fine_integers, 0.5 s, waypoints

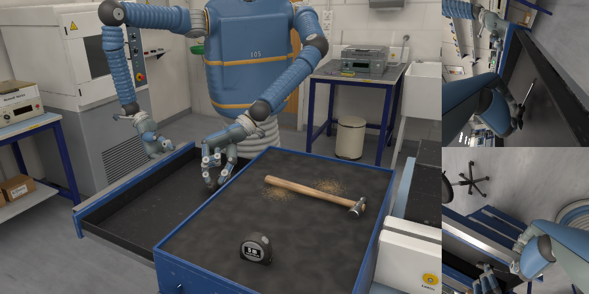R 488 -502 922, 78 62 2, 1 1 -100, 7, tips 27 60 196, 37 95 199, 8 90 197, -22 92 193. L 732 -367 895, 63 -34 -69, 47 88 0, 10, tips 27 -49 197, 30 -98 200, 11 -72 101, -19 -69 90. Camera 1835 -560 1540, -89 18 -42, 22 97 -5
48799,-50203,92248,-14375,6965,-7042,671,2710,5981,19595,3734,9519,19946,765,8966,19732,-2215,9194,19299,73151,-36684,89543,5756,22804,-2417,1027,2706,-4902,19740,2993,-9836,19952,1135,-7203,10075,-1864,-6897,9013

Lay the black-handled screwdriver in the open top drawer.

48708,-50465,91989,-14554,7026,-7038,0,3001,8195,18847,3644,7673,19286,776,8803,19641,-2185,8919,19196,73208,-36548,87872,5765,22818,-2434,0,3165,-7799,18787,3387,-7130,18945,1136,-7205,10063,-1862,-6906,9015
